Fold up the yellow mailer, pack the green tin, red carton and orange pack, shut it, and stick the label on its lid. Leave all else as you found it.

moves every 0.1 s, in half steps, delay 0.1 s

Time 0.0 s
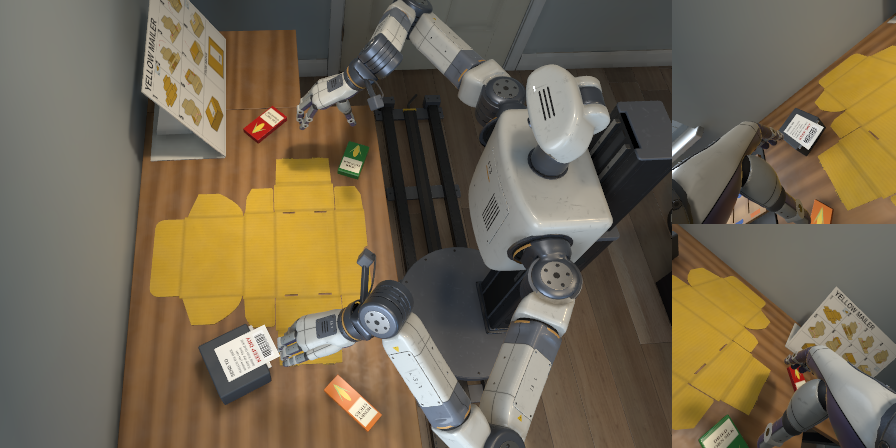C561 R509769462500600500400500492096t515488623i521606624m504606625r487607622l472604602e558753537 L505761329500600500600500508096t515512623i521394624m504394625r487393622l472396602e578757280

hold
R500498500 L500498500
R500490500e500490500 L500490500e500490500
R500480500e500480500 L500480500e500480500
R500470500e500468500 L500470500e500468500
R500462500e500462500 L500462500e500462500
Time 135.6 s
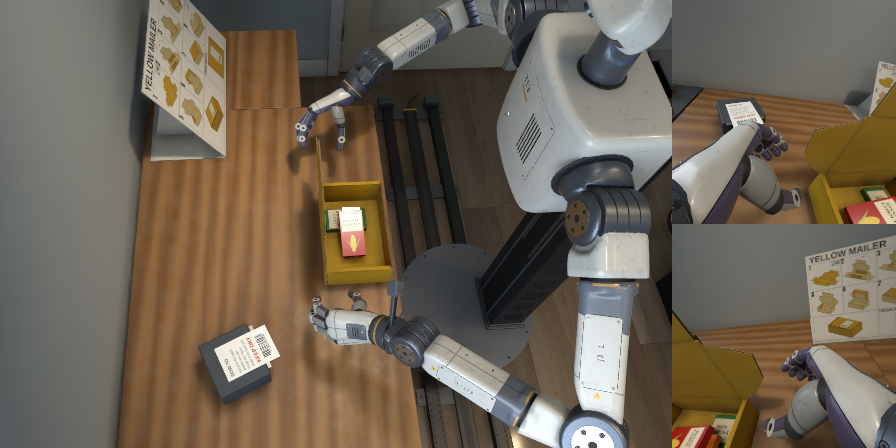C561 R506783457493567426400500509071t515504625i521590626m504590625r487590622l473591608e600744539 L514782358482567572597500525056t515489624i521418625m504418626r488418621l472416609e613732283

R498502499
hold
hold
hold
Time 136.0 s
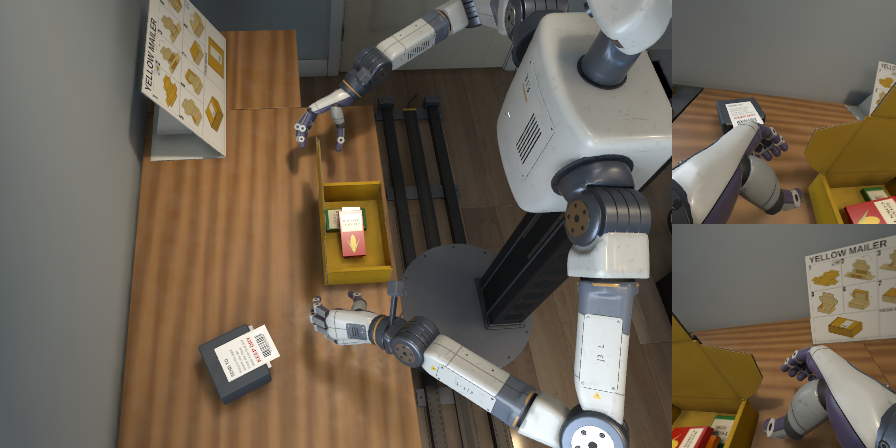C561 R505783457493567426400500509071t515504625i521590626m504590625r487590622l473591608e600744539 L514782358482567572597500525056t515489624i521418625m504418626r488418621l472416609e613732283

R500496500 L500496500
R500486500e502486501 L500486500e498482499
R500472500e502470501 L500470500e498466499
R500458500e502458501 L500458500e498456499
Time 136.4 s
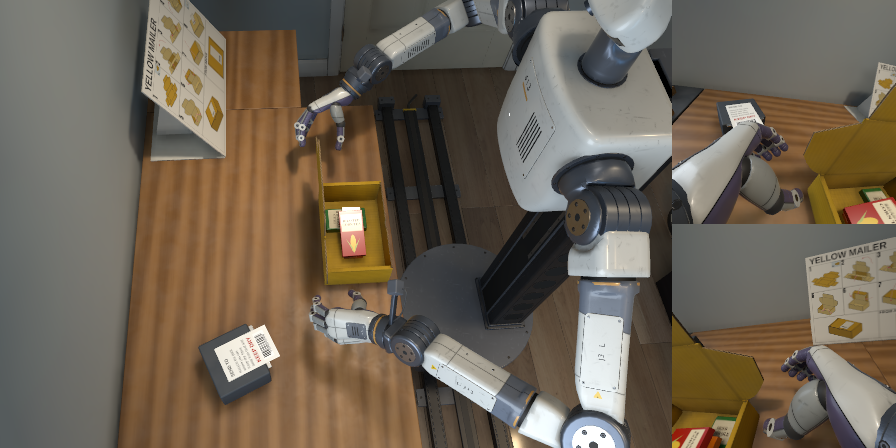C561 R505781457493567426400500509071t515504625i521590626m504590625r487590622l473591608e600743539 L514780358482567572597500525056t515489624i521418625m504418626r488418621l472416609e613730283

R502448501e501454503 L502448501e501452498
R500446500e501452503 L500446500e501450498
R500450500e499452502 L500452500e501452498
R500456500e500456500 L500456500e500456500
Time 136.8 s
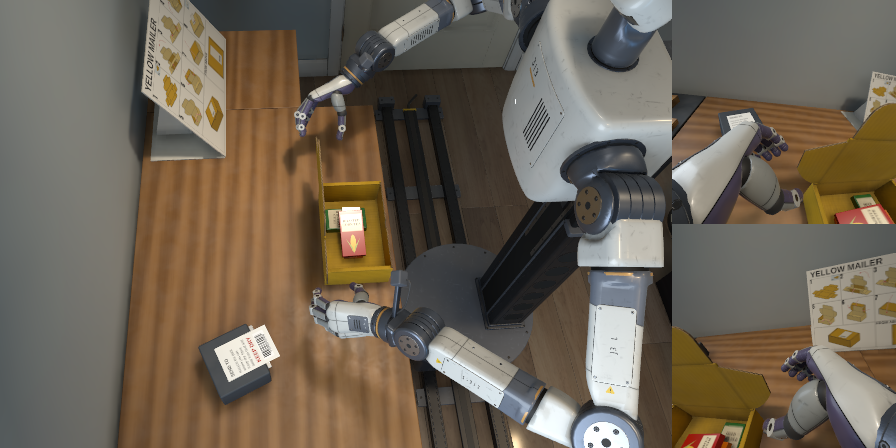C561 R505770457493567426400500509071t515504625i521590626m504590625r487590622l473591608e600734539 L514770358482567572597500525056t515489624i521418625m504418626r488418621l472416609e613720283

R500456500e502456501 L500456500e500456500
R500456500e500456500 L500456500e500456500
R500454500e500454500 L500456500e500456500
R500456500e500456500 L500456500e500456500
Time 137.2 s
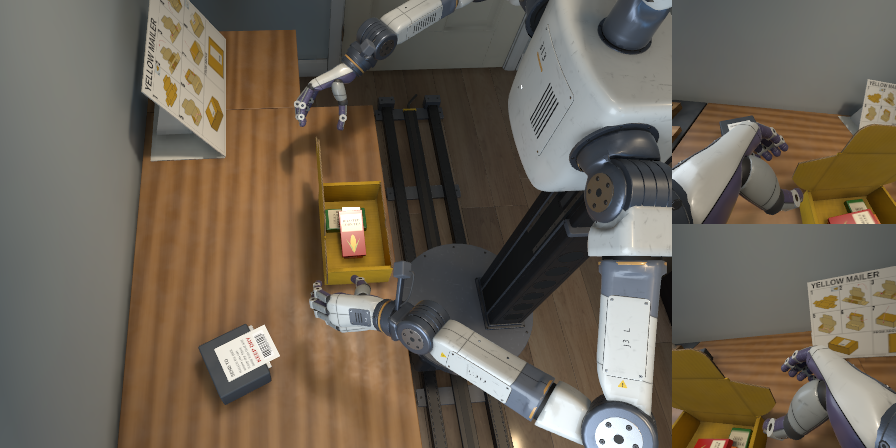C561 R505761457493567426400500509071t515504625i521590626m504590625r487590622l473591608e600724539 L514760358482567572597500525056t515489624i521418625m504418626r488418621l472416609e613711283

R500462500e501458498 L500462500e500460500
R500472500e502462496 L500472500e501464503
L500486500
R500498500
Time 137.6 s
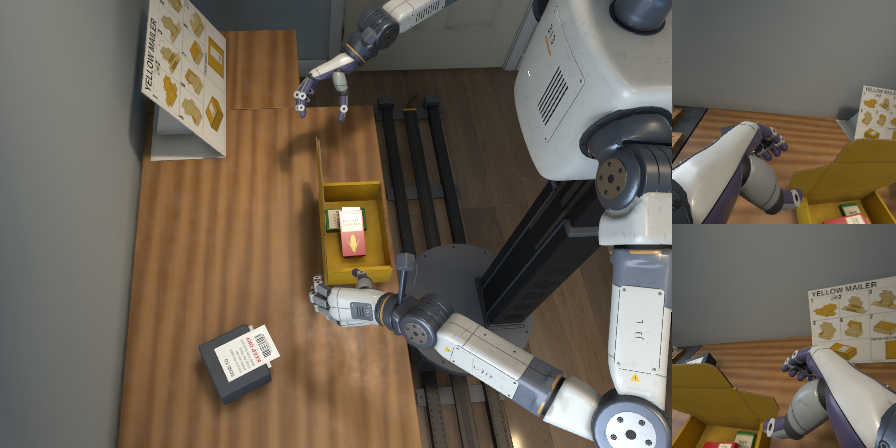C561 R505754457493567426400500509071t515504625i521590626m504590625r487590622l473591608e600716539 L514753358482567572597500525056t515489624i521418625m504418626r488418621l472416609e613702283

hold
hold
hold
R499520471499500502500t500504500i500497500m500495500r500495500l500495501 L492524529500498500500t500494500i500505500m500505500r500505500l500504500
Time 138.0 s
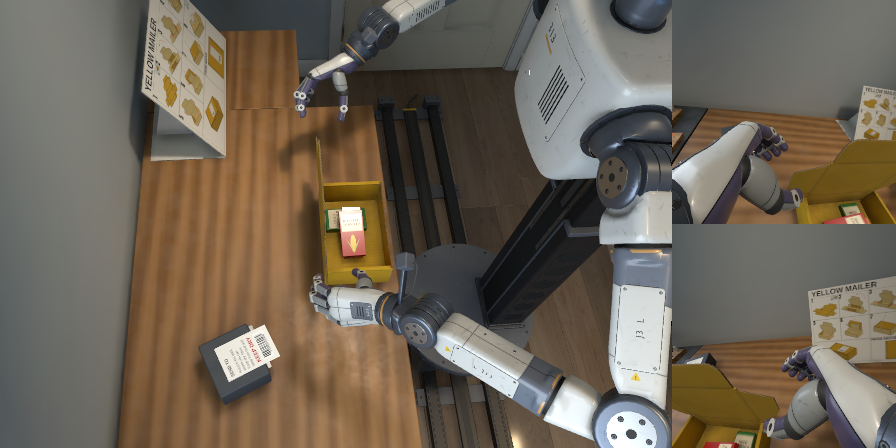C561 R505754457493567426400500509071t515504625i521590626m504590625r487590622l473591608e600715539 L514753358482567572597500525056t515489624i521418625m504418626r488418621l472416609e613702283

R499540444l500493501 L486548557l500505500
R498550435t500504500i500497500m500495500r500495500 L484558565502498501500i500505500m500506500r500505500
R495546444t500504500i500497500m500495500r500495500l500496500 L483550553t500496500i500505500m500506500r500505500l500505500
R496534462t500504500i500496500m500495500r500495500l500496500 L489534537t500496500i500505500m500506500r500505500l500505500
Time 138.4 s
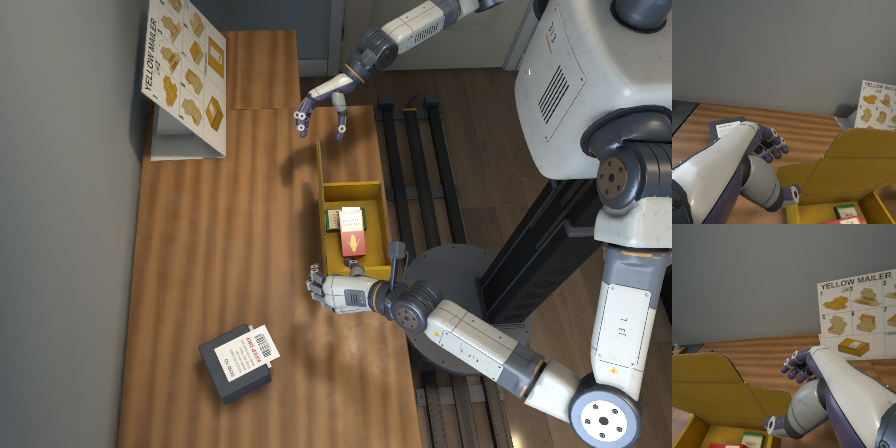C561 R505762447493567426400500509063t515508625i521586626m504584625r487585622l473584609e600724531 L512762368481566572597500526045t516484624i521423626m504423626r488423621l472420609e611714291

R499518480t500504500m500495500r500495500l500496500 L495518522i500505500m500506500r500505500l500505500
R501508492t500504500i500496500m500495500r500495500l500496500 Lt499496500i500505500m500506500r500505500l500505500
Rt500504500i500496500m500495500r500495500l500496500 Lt499496500i500505500m500506500r500505500l500505500
Rt500504500i500496500m500495500r500495500l500496500 Lt500495500i500505500m500506500r500505500l500505500
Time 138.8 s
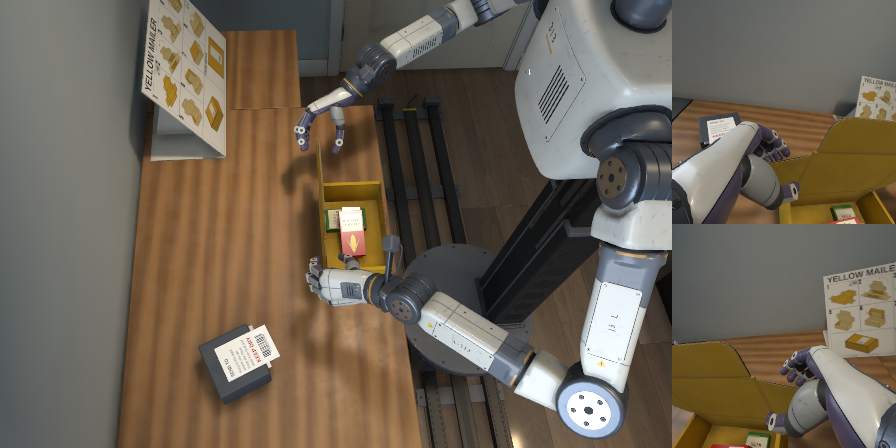C561 R505766443493567426400500509053t515512625i521582626m504578625r487578622l473579609e599729525 L510766372480567572596500526034t515479625i521429626m504431626r488429621l472427609e610721296

Rt500504500i500495500m500495500r500495500l500496500 Lt500495500i500506500m500506500r500505500l500505500
Rt500504500i500495500m500495500r500495500l500496500 L500500500t500495500i500506500m500506500r500505500l500505500
Rt500504500i500494500m500495500r500495500l500496500 Lt500495500i500506500m500506500r500505500l500505500
Rt500505500i500494500m500495500r500495500l500496500 Lt500495500i500506500m500506500r500505500l500506500
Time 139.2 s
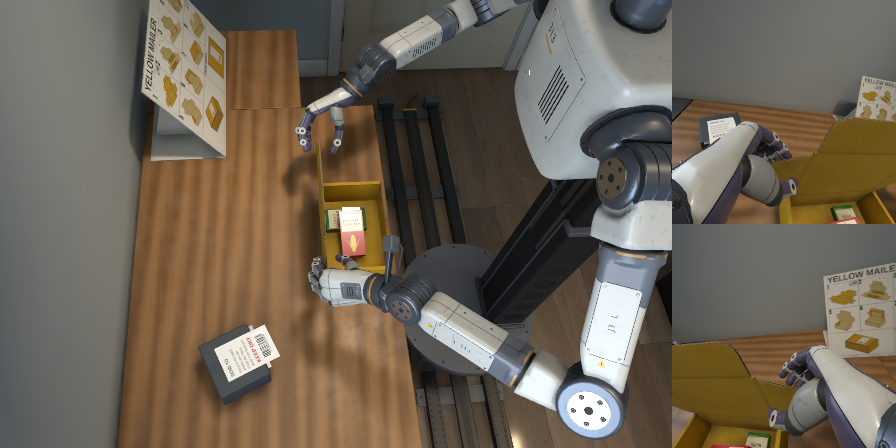C561 R504766443493567426400500509042t515517625i521576626m504572625r487572622l473574609e599730525 L510766372480567572596500526021t515474625i521436626m504438626r488435622l472433609e610721296

Rt500505500i500494500m500495500r500495500l500496500 Lt500495500i500506500m500506500r500505500l501506500
Rt500505500i500494500m500495500r500495500l500496500 Lt500495500i500506500m500507499r500505500l501506500
Rt500505500i500493500m500495500r500495500l500495500 Lt500495500i500506500m500507499r500505500l500506500
Rt500505500i500493500m500495500r500495500l500495500 Lt500494500i500506500m500501499r500505500l500505500
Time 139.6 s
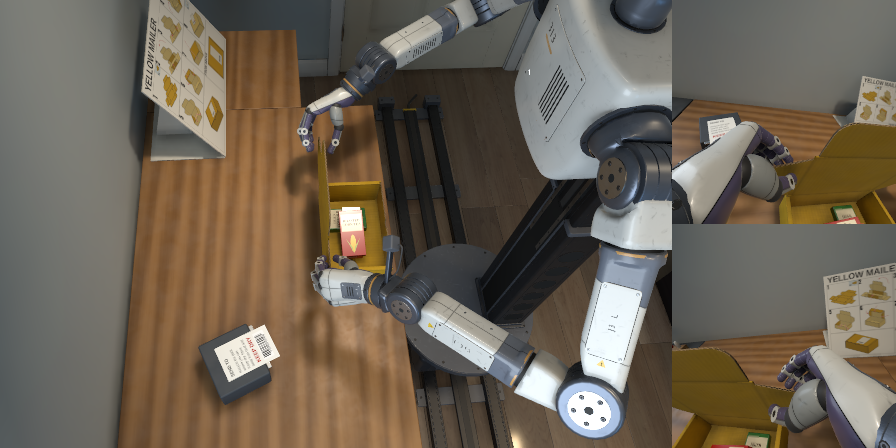C561 R504766443493567426400500509030t515523625i521569626m504566625r487566622l473569609e600730525 L510766372480567572596500526008t515468625i521443626m504445626r488441622l473440609e610721296

Rt500505500i500493500m500495500r500495500l500495500 Lt500494500i500505500r500505500l500505500
Rt500506500i500493500m500495500r500495500l500494500 Lt500496500r500505500l500504500
Rt500506500i500493500m500495500r500495500l500494500 Lt500495498i499503498m500503499r500501499l500507500
Rt500506500i500493500m500495500r500495500l500494500 Lt501490496i499505497m500505499r500503499
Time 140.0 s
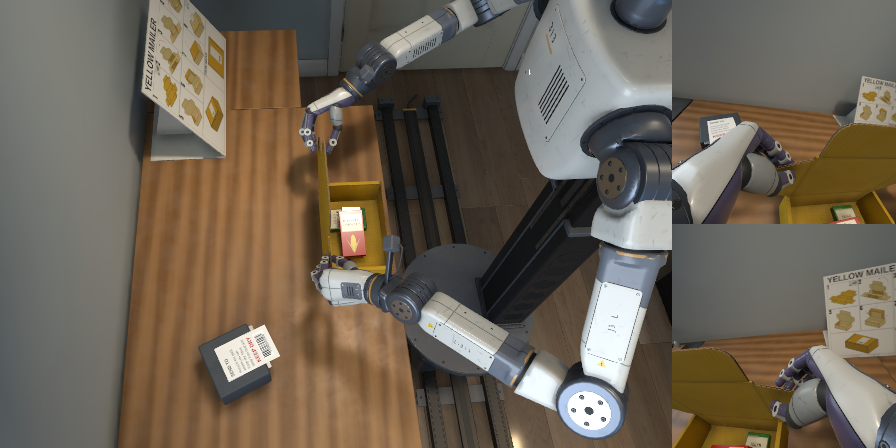C561 R505766443493567426400500509016t515529625i521560626m504560625r487560622l472563609e600730525 L510766372480567572596500526002t515464625i521448626m504446625r487446622l472446609e610721296

Rt500506500i500493500m500495500r500495500l500494500 Lt501486494i499507496m500506498r500503499
Rt500506500i500493499m500495500r500494500l500494500 Lr500502499
Rt500506500m500495500r500494500l500495500 Li500506498r501503499
Rt500506500m500496500r500499500
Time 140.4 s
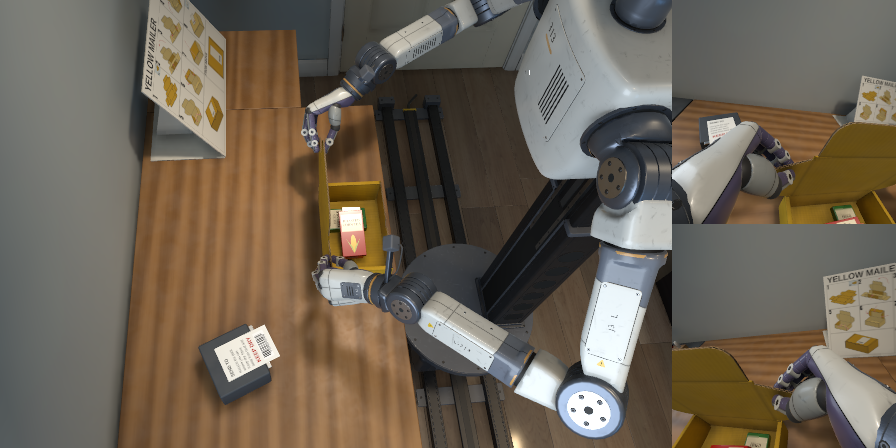C561 R504766443493567426400500509002t515535625i521552626m504554625r487554622l472555610e600730525 L510766372480567572597500526000t515463624i521450625m504448625r487446622l472451609e610721296

R503500499500504500500t500505498i500497499m500500499r500498499l500494500 L502500501500496500500r501502499
R511500494500522500500t501510496i500495498m500499498r501497499 L509500506500480500500r500502499
R523500492499544502500t501515494i499492497m500497498r501496498 L519500512500458500500
R532500489498560499500t502514495i499492497e626576348 L530500516500442500500e601600634
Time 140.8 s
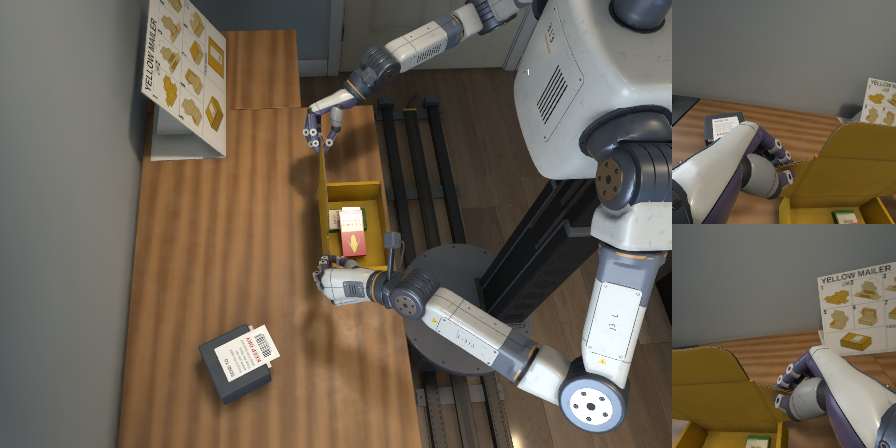C561 R505766442485567427402499519000t515537624i521551625m504553625r487554622l472549610e603733521 L511766372474567570594500535000t515462624i521450625m504448625r488446622l472451609e613724299

R538500487498566499500i499491497e616556336 L533500520502434501500e600594668
R534502481498564499500m501496498e595534344 L529500525502436501500e585574679
R527502476500554500500e569514368 L523502529501446498500e562548666
R519504469498544499500e548504388 L514502534500454500500e538528634
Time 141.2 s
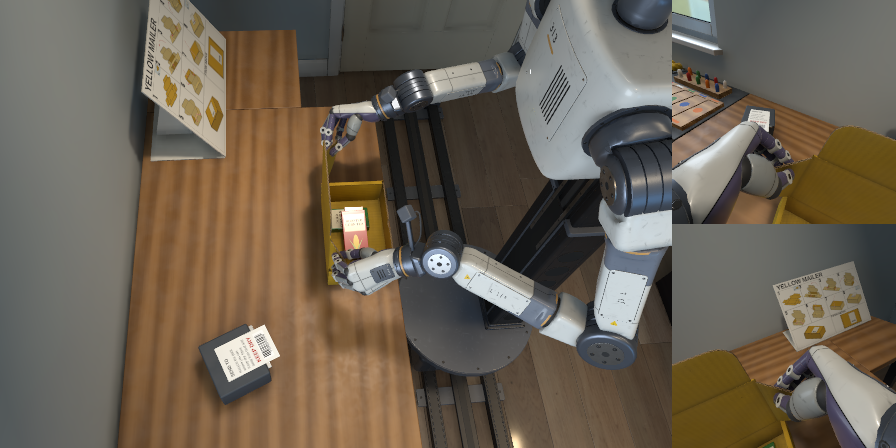C561 R511766441456567440419499559000t514539624i521551626m504553625r487553622l472548610e626744492 L516766374447567552570500571000t514462623i521449625m504448625r487446622l472451609e633741328

R515504463497538501500e533500403 L510504539502462501500t502489497i499509497m501506498e515516601
R513504458497532503500r500499500e520498418 L506504543503470503500e502512574
R510504454496524505500e514498434 L502504544504476506500e495508556
R503504465497514503500t500512496m500499500e505498461 L497504533505486504500i499511496m500502499e494506532
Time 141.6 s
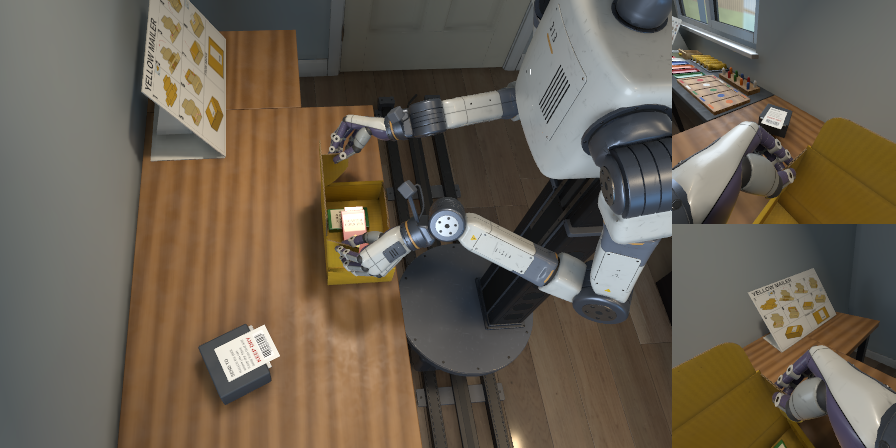C561 R514766436440565453438499578000t517538624i522555627m504551624r488550621l472548610e634744472 L518766380434566537550501587000t517462624i522445627m504450624r488448621l472451609e638745350

L495504522504496502500
Lt496489495
Rt497511496
hold
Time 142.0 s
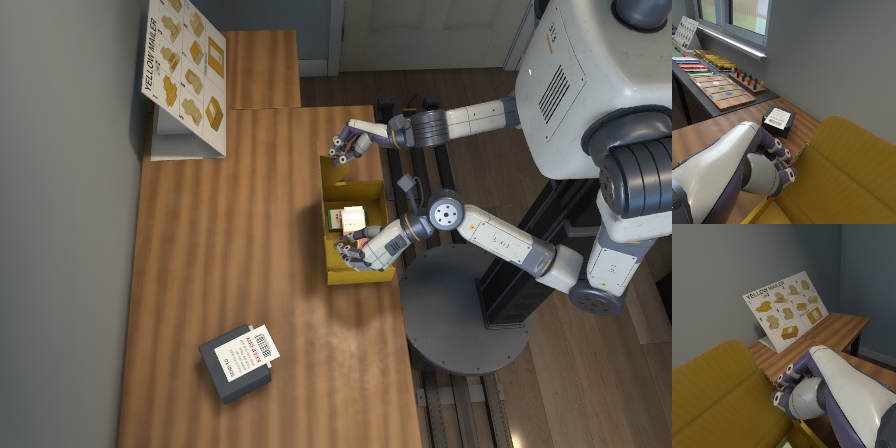C561 R514765434437564456442499582001t519539624i522557627m504552625r488551621l472548610e635744467 L518766381431564534544501590001t519462624i522443627m504449625r488448621l472451609e637746354

R510510487498494499500e501500518 L507510516e501500487
R530522490498492499500e509498551 L527520518501504498500t495490497e509494463
R546534493499490497500t495511496i498484494m500499499e512494576 L547532517e520490452
R554544494500490496500e509492584 L553542517502506496500e530486463
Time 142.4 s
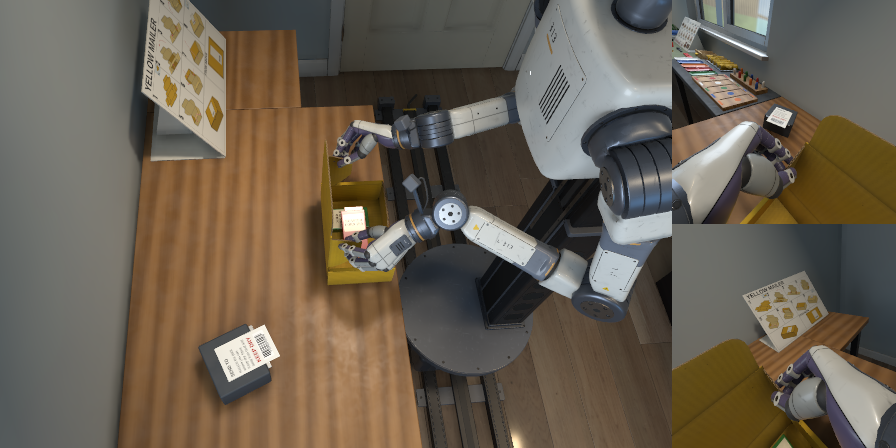C561 R518767435437564455441498581001t518539624i522557628m504552625r488551621l472548610e636744471 L522767382431564533544501590001t518462624i522443627m504449625r488448621l472451609e638746351

R550550494e502490581 L550548516500508494500
R543552496500492496500e497490572 L542550515500508496500
R538560496500492494500e502490548 L537556515500508496500
R532562496500492494500e509492525 L532558513502508496500
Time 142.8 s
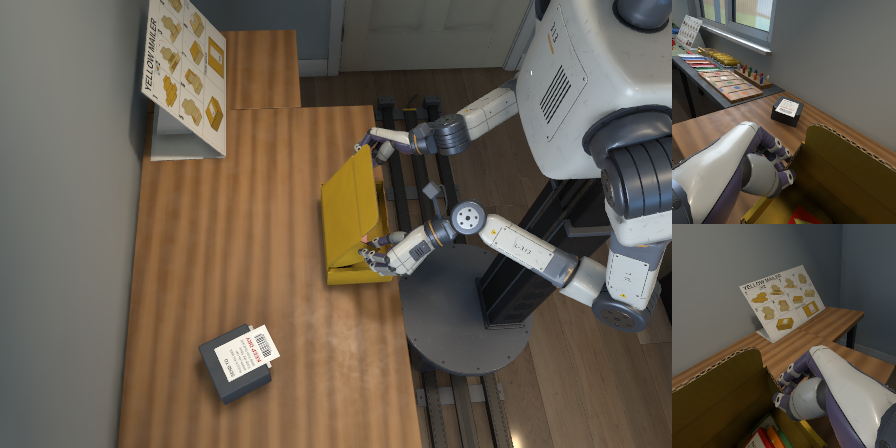C561 R528775436439565454438498579002t515538624i520558627m504553625r488551621l472548610e638741487 L533775383432565534546501589002t515463624i522442627m504449625r488448621l472451609e646742346

R524556495e509494510 L525554512502508496500
R517550494499494497500 L518546509
R511538494499494497500t500512496i500483494m500499500 L511536509502506496500
R503522493 Lt501488496i498516494m500501499
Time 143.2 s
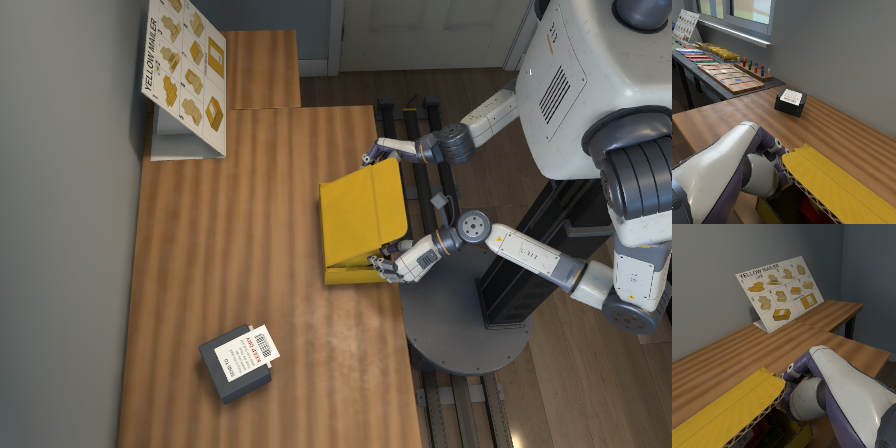C561 R533785436441566453437499578003t514537624i520558627m504552624r488551621l472548610e640740490 L538785383434566535548501588003t514464625i522442627m504450624r488448621l472451609e650741344

Ri500482494m500501501 L499510508
Rt500512496m500498499
Lt501489496m500502499
hold
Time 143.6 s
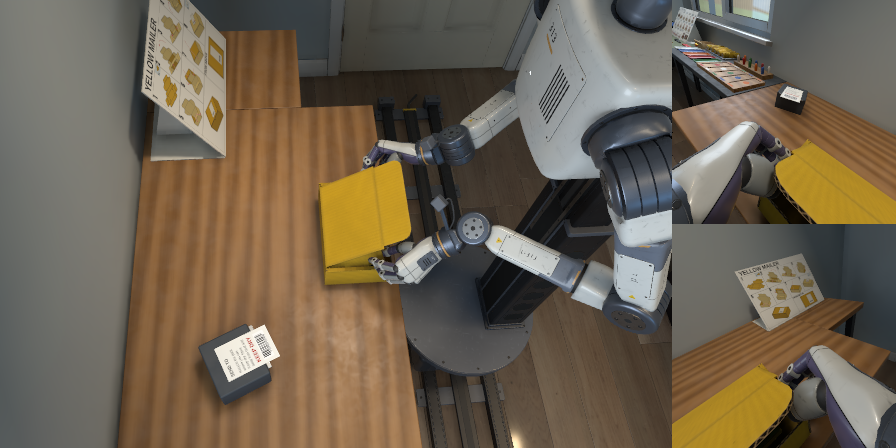C561 R533786436441566453437499577003t515536625i521557627m504551624r488551621l472548610e641740490 L538786383434566536548500588003t515464625i523443627m504451624r488448621l472451609e650741344

Rt499510497i499486496 Lt500491497i498513496m500501500
R499504491t500504499i500495499 L499502508t500496499i499505499
Rt500499500i500501500m500502501r500501500l500501500 Lt500501500i500499500m500498500r500499500l500499500
Rt500498500i500504501m500504501r500503500l500503500 Lt500503500i500496500m500496500r500497500l500497500
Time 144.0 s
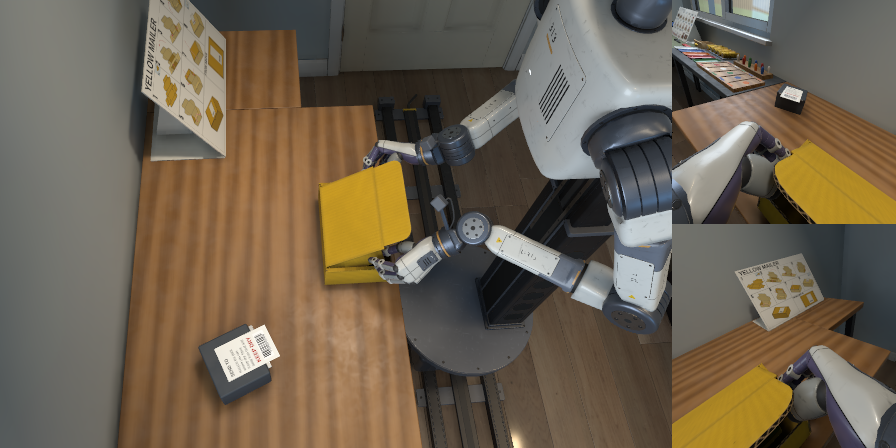C561 R533786436441566453437499577004t516535625i521557627m504550624r488551621l472548610e641740490 L538786384435566536548500588004t515465625i522442628m504451624r488448621l472451609e650741344

Rt499496499i499506500m500506500r500506500l499505500 Lt499505500i501493500m500494500r500494500l499495500
Rt499486499i500516498m500512500r500513500l498521501 Lt500514500i500487498m500484501r500486500l498479501
R499502497t499475499i500526496m500524501r500525501l501526501 Lt500524500i499478497m500472502r500474501l500469500
Rt500468500i499540492m500536501r500530501l500534499 Li499473495m500472501r500477501l500473500
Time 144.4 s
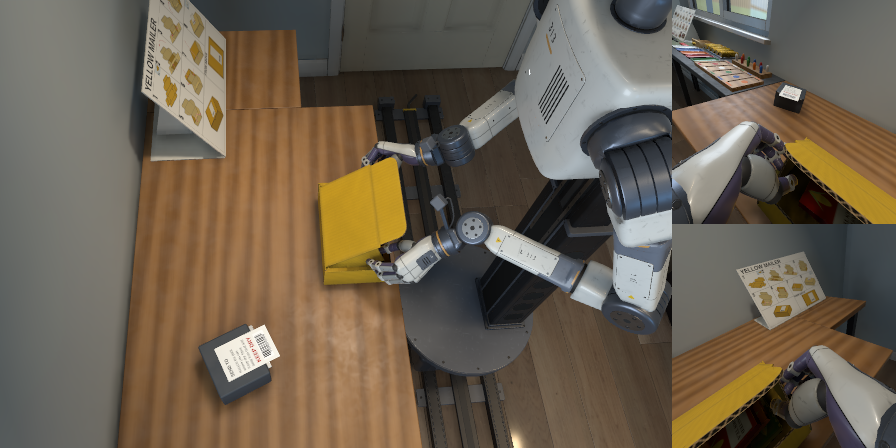C561 R533787435442566452436500577023t515526625i521568628m504559624r488560621l470561611e640740490 L538786384435567537549500587024t515474625i523431627m504439624r488438621l470439610e650741344

Rt500467499i499541494m500542501r500538501l501534493 Li498483497m500480500
Ri500523499r500529500l501522494 Li499497500r500491500l501491499
Rt500488498i501505501m500516499r500519499l502513495 Lt500501500i499505502m500498500
Rm500505499r500508499l501506497
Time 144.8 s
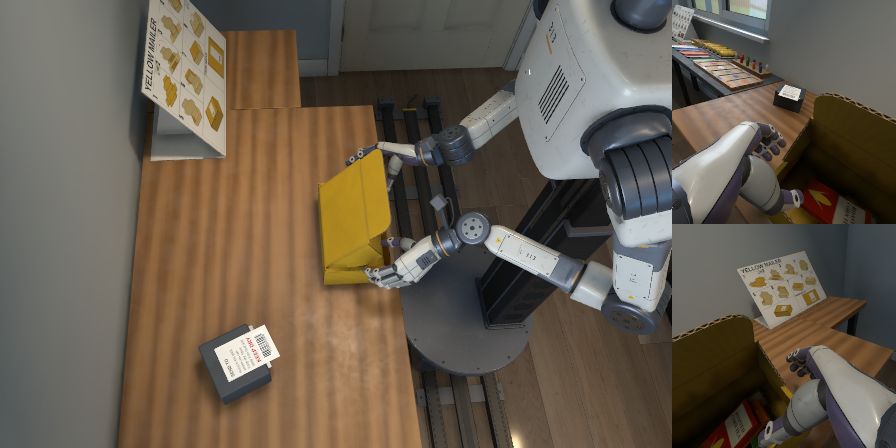C561 R534787435443566452435500576096t515490624i520610622m504604626r488602623l472598605e640740490 L538786385435567537550500587063t515491625i521412624m504415625r488417622l471415610e650741344

Rl500505498
hold
hold
Rl500501499
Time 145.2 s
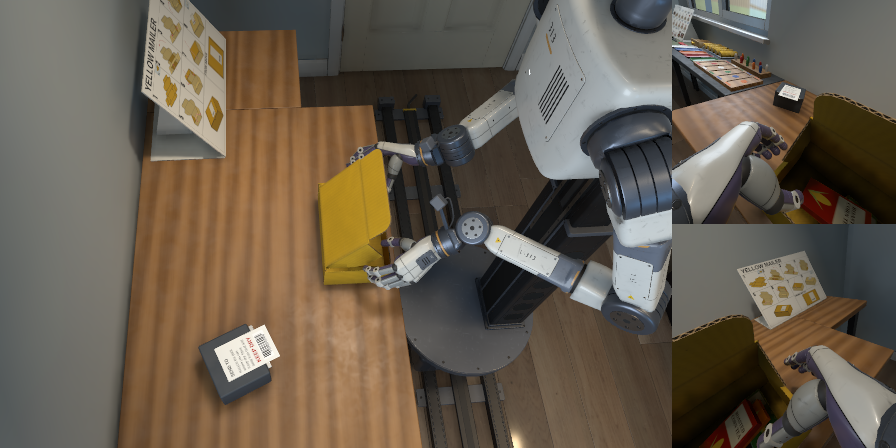C561 R533787435443566452435500576096t515488623i521604625m504606625r487607622l472603603e640740490 L538786385435567537550500587061t515491625i521415626m504415625r488415622l472413609e650741344

R502500501 L502500501
R510494502 L511496500
R522488505 L520490499
R535478514503498499500 L535476493498502499500
R541468525506492496500 L546464482494504493500
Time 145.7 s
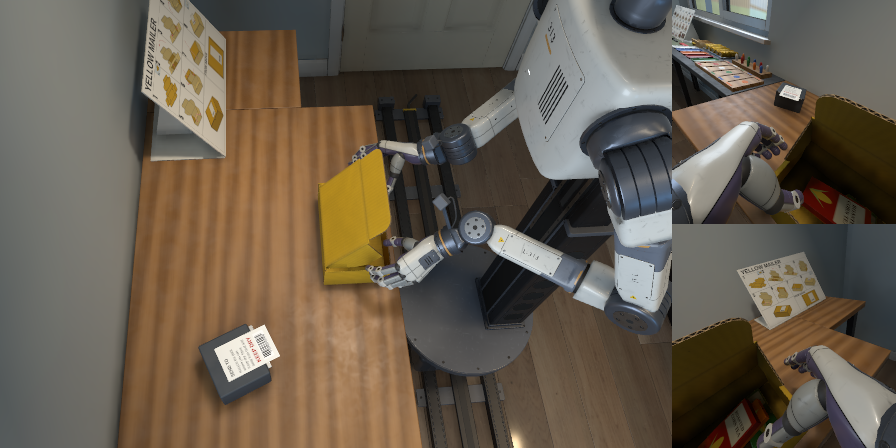C561 R535786436443566452435500576096t515488623i521604625m504606625r487607622l473601604e642739491 L540785384435567537550500587061t515491625i521415626m504415625r488415622l472413609e651740343

R527464550520474487500e488468599 L537458452483518478500e512472423
R507464568534456475500e437464645 L517460425469534464500e470472378
R489462549540446471500e399468638 L488470424463546453500e421480369
R481456520541444469500e381478601 L464482436459552447500e383490390
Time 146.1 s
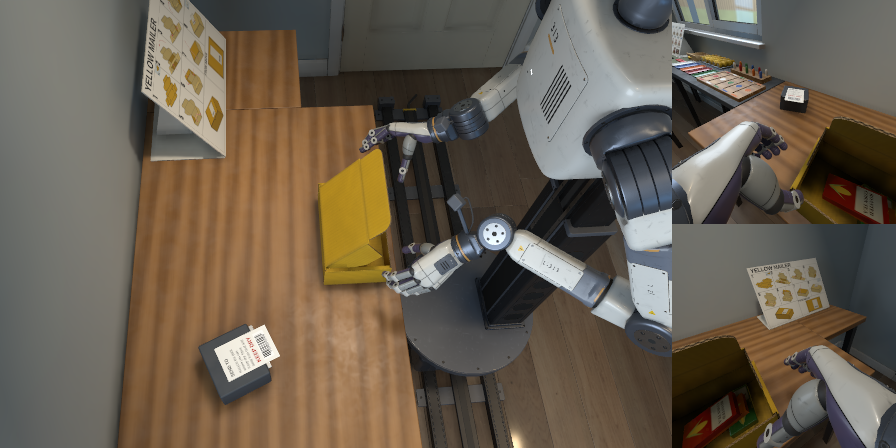C561 R542779445457577453423497564096t515488623i521604625m504606625r487607622l473601604e640732509 L548778375450579536560502580060t515491625i521415626m504416625r488415622l472413609e653734329

R477450499540448471500e373490563 L441490448458556449500e355496415
R473440493539448473500 L429492456460560454500e345494435
R464434488539448473500 L424494469468560468500
R452428485539448473500 L423498482477562482500
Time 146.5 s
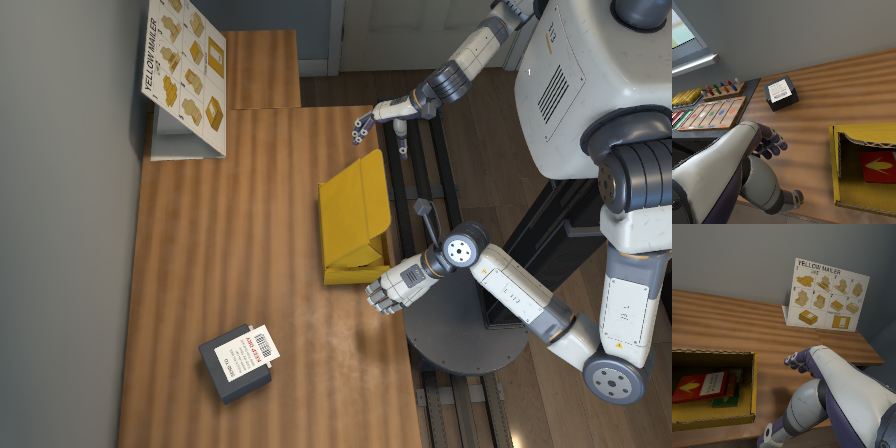C561 R539769447491594468405501531096t515488623i521604625m504606625r487607622l473601604e615730524 L539776363493598521586495551060t515491625i521415626m504416625r488415622l472413609e626733310

R442420479539448473500 L419504493484566496500
R439416475537450472500 L412508499490572504500
R458440481525468482500 L408514504494576510500
R482472491510486491500 L406518509497580512500
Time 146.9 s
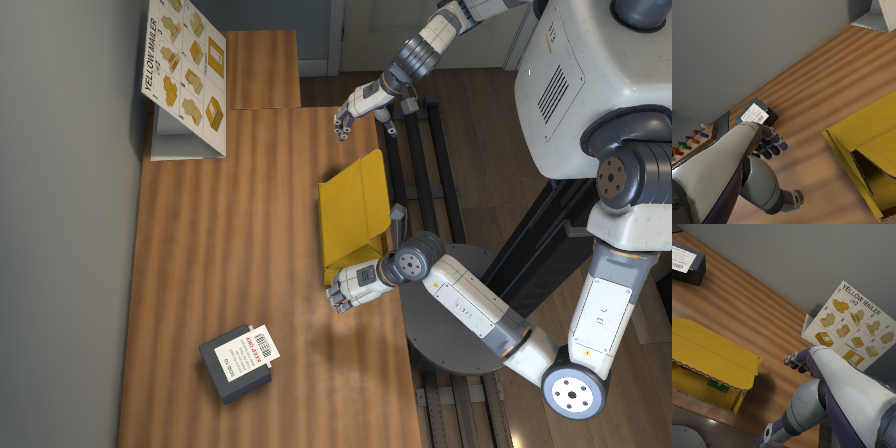C561 R529754445516599496401516497096t515488623i521604625m504606625r487607622l473601604e582731517 L523777361506600506600493507060t515491625i521415626m504416625r488415622l472413609e607728304

L416520516499582513500
L426522522500582515500
L448524527505576515500
L468524526507570514500e438464499
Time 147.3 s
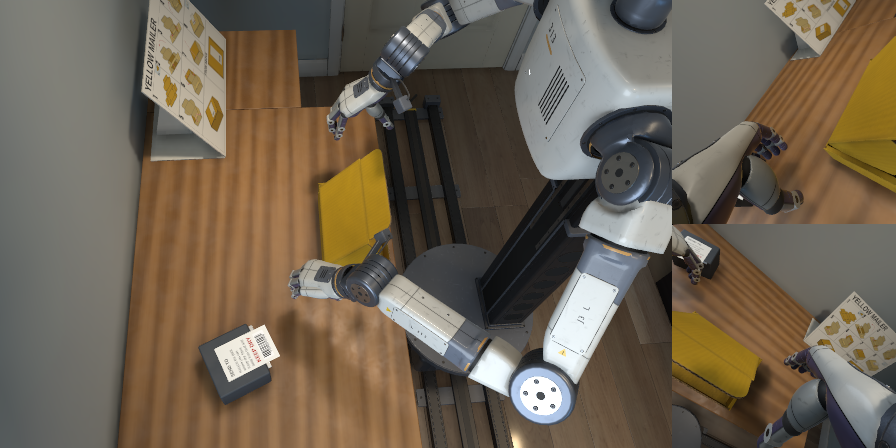C561 R527750444520598502402520492096t515488623i521604625m504606625r487607622l473601604e576730514 L505781363501600502587500451060t515491625i521415626m504416625r488415622l472413609e590720301

L481526531510566513500
L487526538513564510500
L492528551516564509500
L490530561519564508500
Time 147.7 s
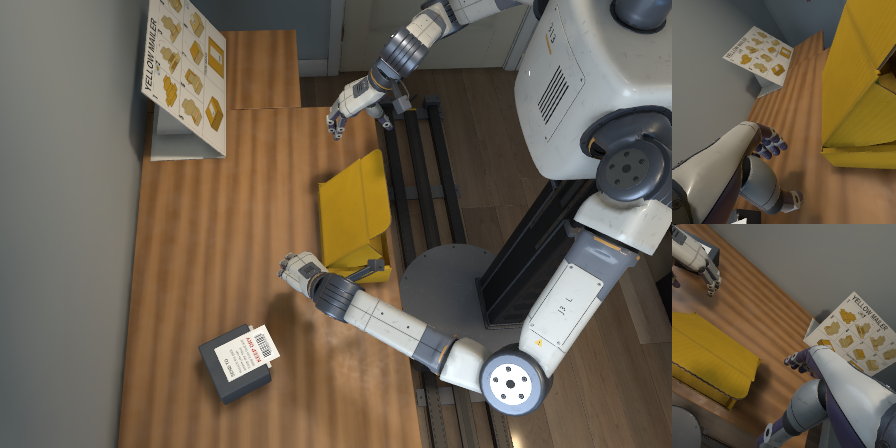C561 R527751444520598502402520492096t515488623i521604625m504606625r487607622l473601604e576730514 L500786370495599509554510416060t515491625i521415626m504416625r488415622l472413609e579716303

L488536577523568507500
L489536586521560506500
L495532587513538505500
L504526579506516502500
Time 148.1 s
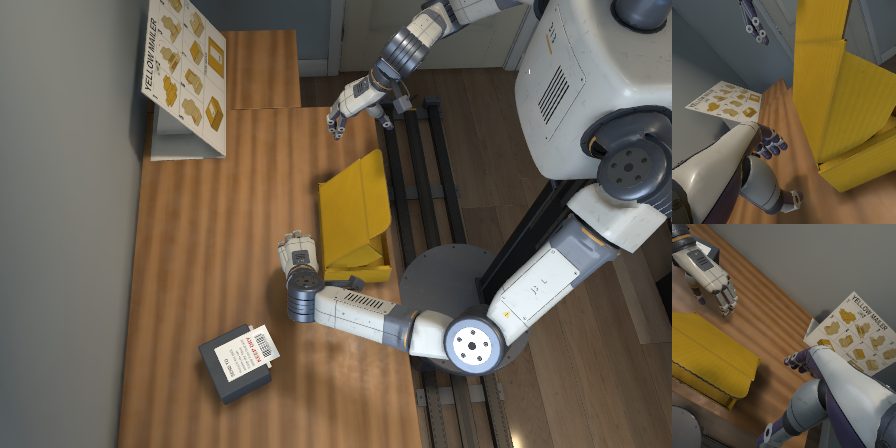C561 R527751444520598502402520492096t515488623i521604625m504606625r487607622l473601604e576730514 L498793386498597525511525404060t515491625i521415626m504416625r488415622l472413609e568723322

L518520572502506501500
L523514555
L514506529
hold
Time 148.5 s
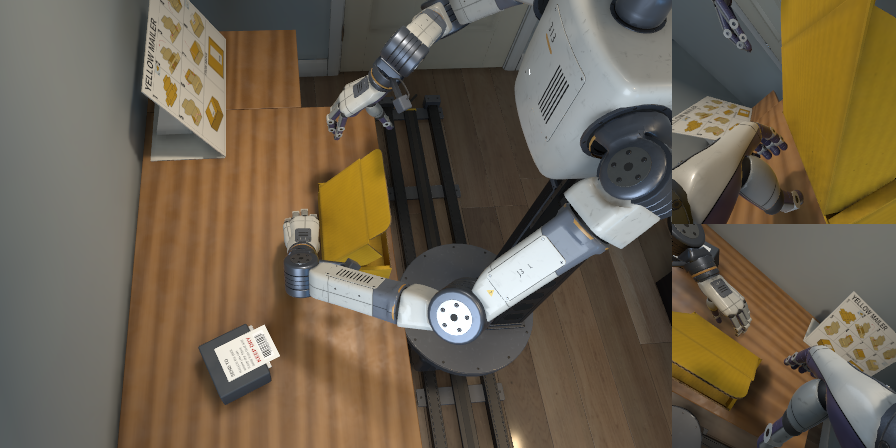C561 R527750444520598502402520492096t515488623i521604625m504606625r487607622l473601604e576730514 L500797401500596528503528404060t515491625i521415626m504416625r488415622l472413609e565726333

hold
hold
R500500500 L500500500
hold
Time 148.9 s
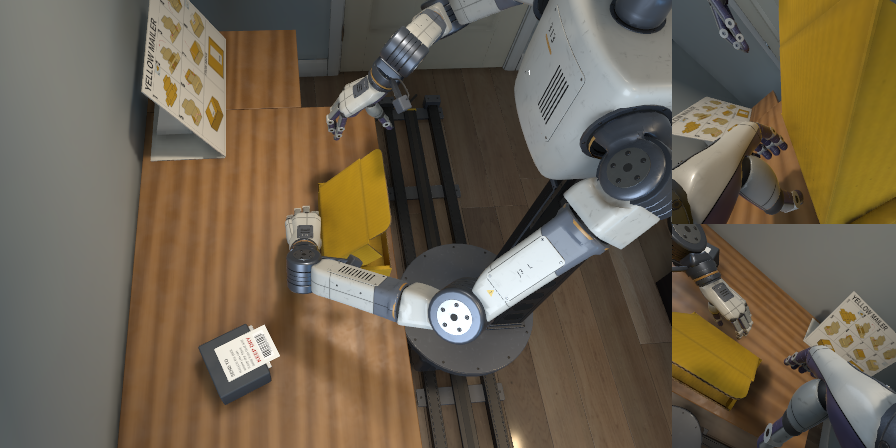C561 R527751444520598501402520492096t515488623i521604625m504606625r487607622l473601604e576730514 L501797402500596528503528404060t515491625i521415626m504416625r488415622l472413609e565727333

L500502500
R502498501 L498502499
hold
hold
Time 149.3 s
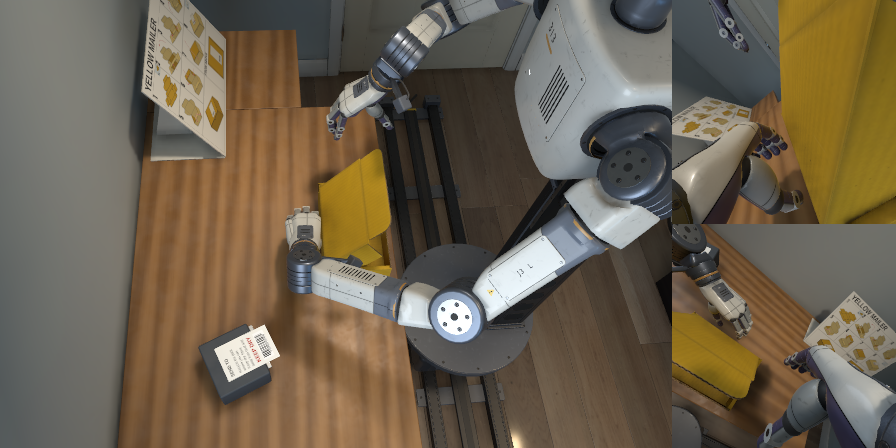C561 R527750444520598501402520492096t515488623i521604625m504606625r487607622l473601604e576730514 L501798402500596528503528404060t515491625i521415626m504416625r488415622l472413609e565727333

hold
R507502429499500502500 L510504502
R512502364 L518508503
R514502344501500503500 L515508500
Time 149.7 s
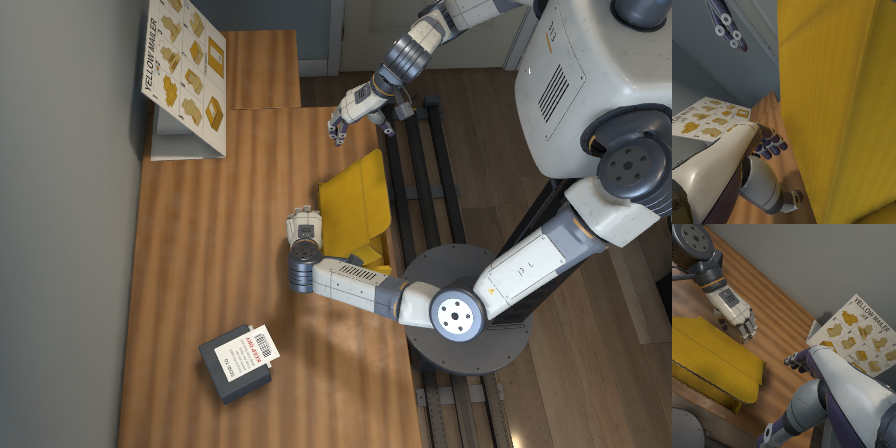C561 R528751436520598501402520492096t515488623i521604625m504606625r487607622l473601604e574732510 L502798402499596528503528404060t515491625i521415626m504416625r488415622l472413609e566727333

R512504364e460518380
R510506407
R503508450
R494518478500500496500
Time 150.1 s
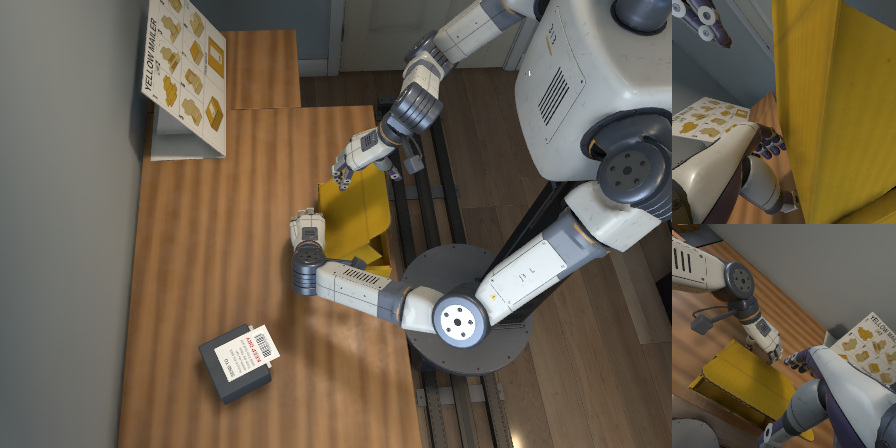C561 R530752411519598502402519492096t515488623i521604625m504606625r488607622l473601604e566737485 L503799402500596528503528404060t515491625i521415626m504416625r488415622l472413609e567728332

R486528492499500491500
R484530496499500491500
R490528498
R497524501499500502500
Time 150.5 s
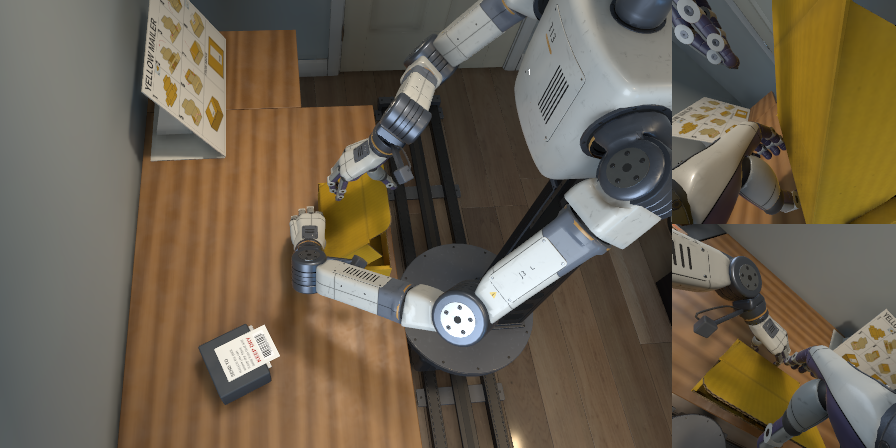C561 R528757409524597502403524492096t515487623i521604625m504606625r487607622l473601604e566738482 L503799402500596528503528404060t515491625i521415626m504416625r488415622l472413609e567728332

R506524502
R512528503500500506500t500505502
R516532502499500508500t500507502
R520536504499500508500t501510504
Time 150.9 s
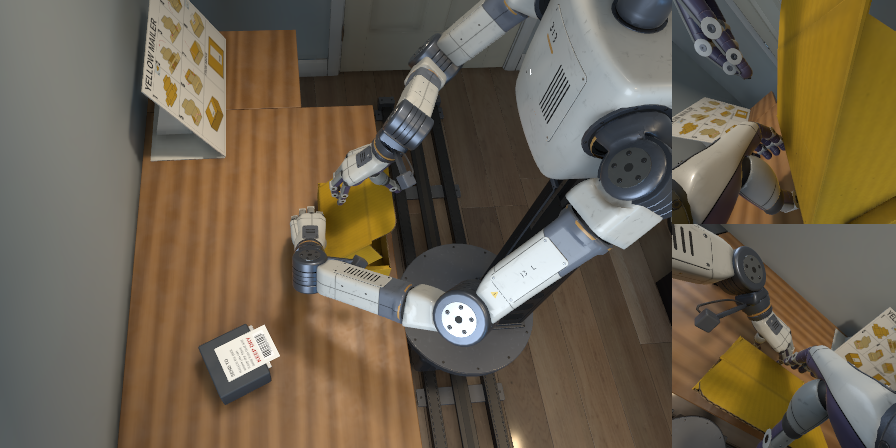C561 R530761409522598502403522492096t515480620i521604625m504606625r487607622l473601604e568739483 L503798402499596528503528404060t515491625i521416626m504416625r488415622l472413609e567728332

R522538505501502509500t501514505 L500502500
R520542504499502513500t500516506
R513546505500500517500t499518506 Li502501500
R500550504499500530500t499520507e530502534
